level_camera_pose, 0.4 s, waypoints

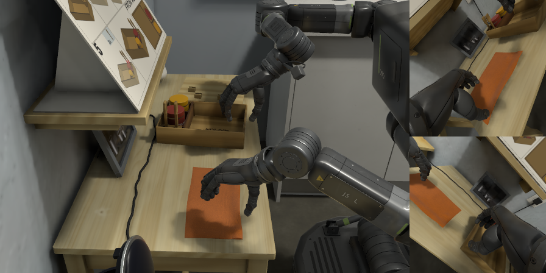R 94 522 928, -13 99 0, -99 -13 -11, 45, tips 15 17 125, 21 77 125, 4 77 125, -12 78 121, -28 80 109. L 55 581 666, -15 99 4, 81 14 -57, 70, tips 15 -4 125, 21 -89 126, 4 -89 125, -13 -89 121, -27 -92 108. Base. Camera 641, 0 53 85, 100 0 0
R523631482487599500401487489045t500500500i500500500m500500500r500500500l500500500 L514645416485599504581514443070t500500500i500500500m500500500r500500500l500500500 B500500500

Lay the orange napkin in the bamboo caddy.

R525628518494600500401494486046 L509645426493600504543507410070
